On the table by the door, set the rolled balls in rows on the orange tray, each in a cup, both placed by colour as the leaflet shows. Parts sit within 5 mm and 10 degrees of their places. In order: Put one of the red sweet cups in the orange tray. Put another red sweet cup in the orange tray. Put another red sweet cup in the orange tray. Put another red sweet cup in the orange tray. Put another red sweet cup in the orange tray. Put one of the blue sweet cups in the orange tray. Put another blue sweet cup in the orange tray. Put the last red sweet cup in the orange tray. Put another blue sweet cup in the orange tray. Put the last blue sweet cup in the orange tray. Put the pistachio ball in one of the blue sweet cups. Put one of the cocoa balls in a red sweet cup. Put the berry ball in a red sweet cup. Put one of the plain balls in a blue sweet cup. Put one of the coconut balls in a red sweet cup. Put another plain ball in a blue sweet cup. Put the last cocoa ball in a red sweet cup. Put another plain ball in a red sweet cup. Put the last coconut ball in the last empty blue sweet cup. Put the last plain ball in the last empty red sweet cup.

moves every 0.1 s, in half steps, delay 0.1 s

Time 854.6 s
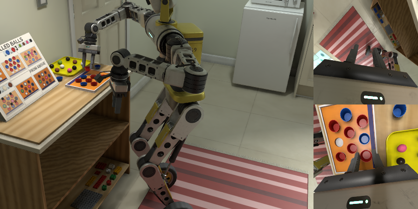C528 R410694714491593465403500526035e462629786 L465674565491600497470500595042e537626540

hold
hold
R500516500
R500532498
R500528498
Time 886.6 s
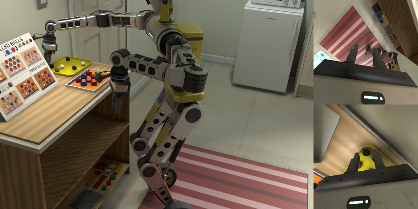C528 R349696726482598489450501586038e429634748 L465674565491600497470500595042e537626540

R500502500
R500504500
R500518498
R500530498
R500524500
R500512500
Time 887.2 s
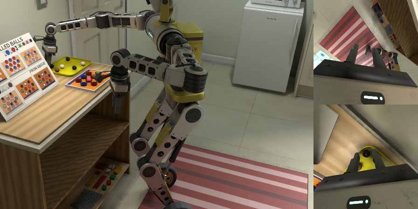C528 R349700726482598489450500586038e429636747 L465674565491600497470500595042e537626540

R500504500
hold
hold
R500500500500498500484
hold
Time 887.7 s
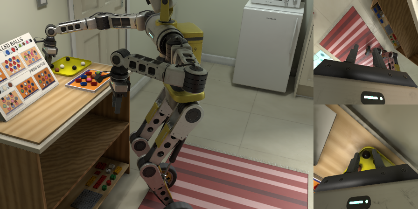C528 R349701726482598489450500586038e429636747 L465674565491600497470500595042e537626540

hold
hold
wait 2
R500484500
R504468498e504478514
R522458483e512470535
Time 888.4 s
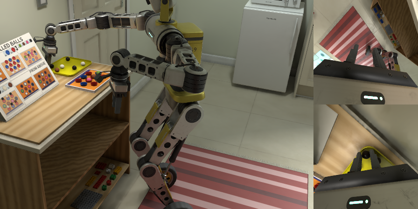C528 R349699726482598489449500586024e429636747 L465674565491600497470500595042e537626540

R544460465
R565472450
R580488441
R585496434500500500500
R585500434
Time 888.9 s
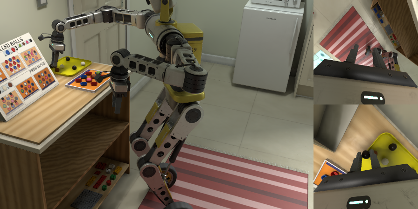C528 R365692714482598489449500586024e434630759 L465674565491600497470500595042e537626540

R585502434e510492515
R587502434e505492507
R587500432e498498496
R585502434e493500489
R585502432e488500481
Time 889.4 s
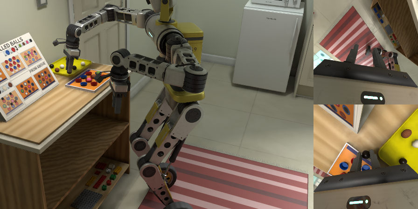C528 R389692696482598490449500586024e436629763 L465674565491600497470500595042e537626540

R583502434e485500478
R572512444
R559524455
R535530474
R511530491
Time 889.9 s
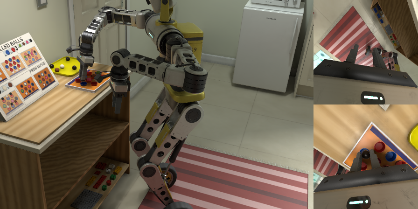C528 R409695681482598490449500586024e433630757 L465674565491600497470500595042e537626540

R500524498
R498516500
hold
R500502500
hold
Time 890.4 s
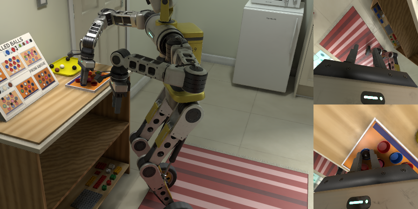C528 R409700680482598489449500586024e432633756 L465674565491600497470500595042e537626540

hold
R500500500500500500510
hold
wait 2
R500490502
R500474502500502498500
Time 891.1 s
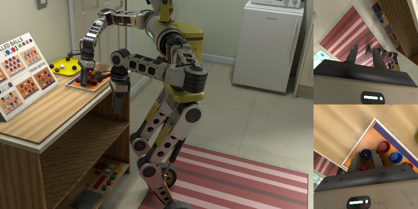C528 R409700680482598489449500586034e432633756 L465674565491600497470500595042e537626540

R494466521502504496500
R488468556504504496500
R485476580503504494504
R484490592503506494500e543488562
R483498597503506494500e545490555
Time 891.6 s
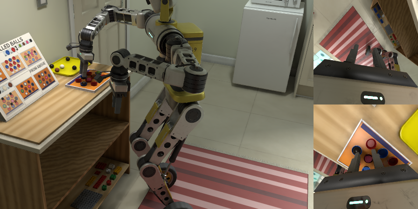C528 R407693691485599491452500588039e437629764 L465674565491600497470500595042e537626540

R481500597503506494500e546490553
R481500597503506494500
R481500597503504494500
R483502597505504491500
R483500597505506493500
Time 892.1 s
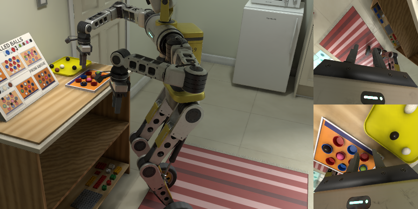C528 R402692718491599495456501590038e450627778 L465674565491600497470500595042e537626540

R481500597503506494500
R481502597503506494500
R484508586505506493500
R486516570505506493500
R491520545504504496500
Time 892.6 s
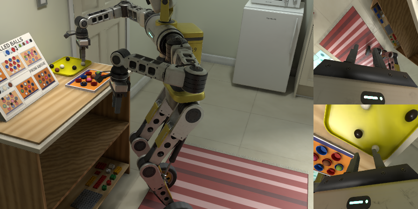C528 R397693744498600498461501592038e458628784 L465674565491600497470500595042e537626540

R496518521502502498500
R500512504
hold
hold
hold
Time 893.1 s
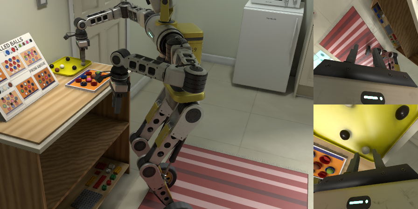C528 R396697750500600500463500593038e458629784 L465674565491600497470500595042e537626540

R498516500
R500528498
R500524500
R500514500
hold
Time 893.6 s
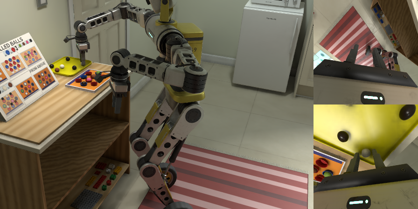C528 R396701750500600500463500593038e457630784 L465674565491600497470500595042e537626540

hold
R500500500500500500483
hold
hold
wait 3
R500484500
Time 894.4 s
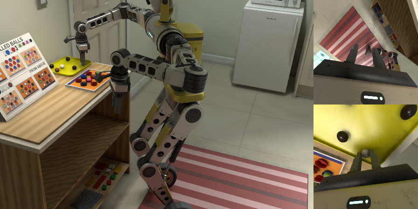C528 R396702750500600500463500593025e457630783 L465674565491600497470500595042e537626540

R502468496
R509458477e502486504
R521458451e498484500
R530472428
R538488411
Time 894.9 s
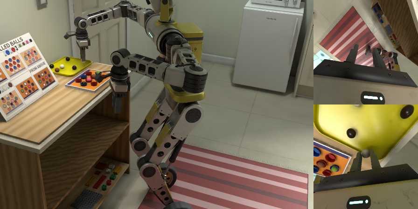C528 R398694745500600500463500593025e458627784 L465674565491600497470500595042e537626540

R539498403
R540502405
R535514420
R527526437
R516530462e480502484
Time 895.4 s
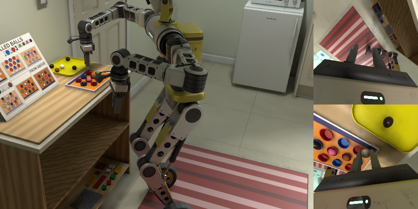C528 R408693720500600500463500593025e450628778 L465674565491600497470500595042e537626540

R505530487
R500522500
R500516502
R500508500
hold
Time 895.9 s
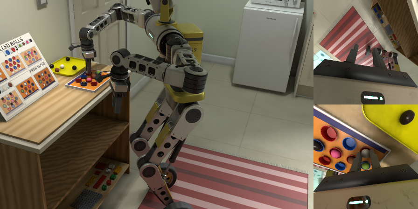C528 R411700715500600500463500593025e447629775 L465674565491600497470500595042e537626540

hold
R500500500500500500510
R500500500500500500509
hold
hold
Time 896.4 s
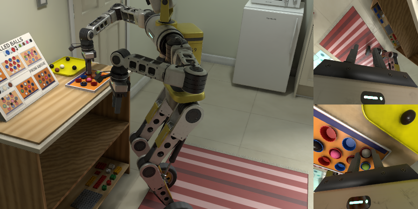C528 R411701715500600500463500593034e447630775 L465674565491600497470500595042e537626540

R498498500
R496482502
R491468507
R465470528
R437480549500500500504
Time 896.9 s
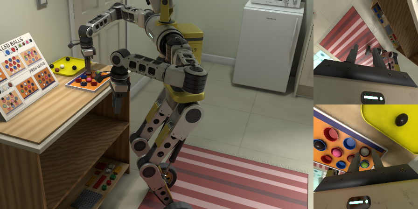C528 R409696717500600500463500593034e447629776 L465674565491600497470500595042e537626540

R424490561
R423498563
R432504556
R444508543
R468512524
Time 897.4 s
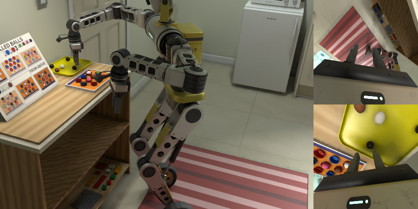C528 R389695732500600500463501593038e447628775 L465674565491600497470500595042e537626540

R491512507
R500508500
hold
hold
R500500500
R500502500
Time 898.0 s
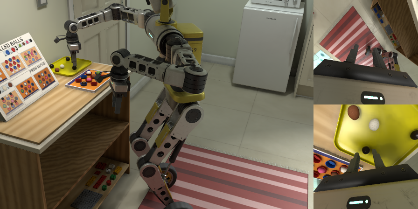C528 R386697734500600500463500593038e445629774 L465674565491600497470500595042e537626540

R500516500
R500530500
R500526500e496498496
R500512500e496496496
R498502500
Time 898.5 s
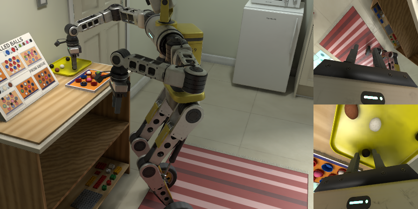C528 R386702734500600500463500593038e445630773 L465674565491600497470500595042e537627540

hold
hold
R500500500500500500484
hold
hold
hold
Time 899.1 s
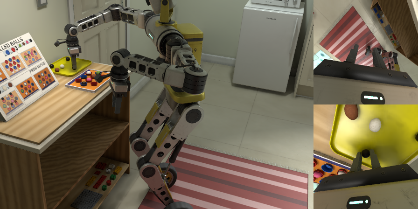C528 R386702734500600500463500593025e445630773 L465674565491600497470500595042e537627540

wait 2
R500486500
R504470496
R514458478
R527458457
R539470435
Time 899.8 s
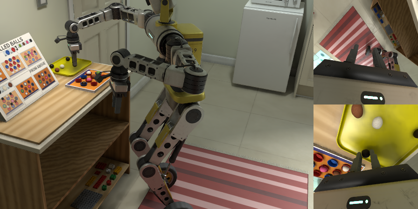C528 R388695731500600500463500593025e445628774 L465674565491600497470500595042e537627540

R549486420
R553496414
R553504416
R546516426e477502472
R538526441e479504474
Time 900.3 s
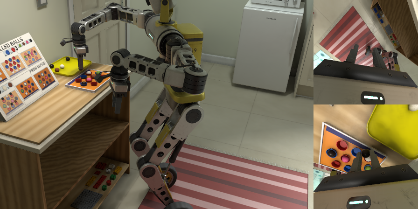C528 R402693709500600500463500593025e442628770 L465674565491600497470500595042e537627540

R520530467e488510485
R507530489e495514493
R500524500e500508500
R500516500e500504500
hold
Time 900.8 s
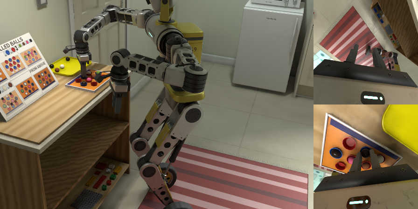C528 R406700703500600500463500593025e438630766 L465674565491600497470500595042e537626540

hold
R500500502
hold
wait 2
R500500500500500500509
hold
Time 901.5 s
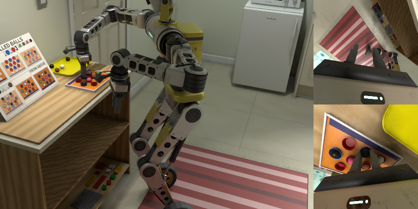C528 R406700703500600500463500593025e438630766 L465674565491600497470500595042e537626540

hold
hold
R498492500
R498476500
R481468510
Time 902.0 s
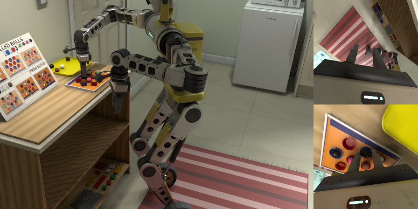C528 R406699703500600500463500593034e438630766 L465674565491600497470500595042e537626540

R452470524
R431480534500500500504
R422490537
R418498540
R416500542
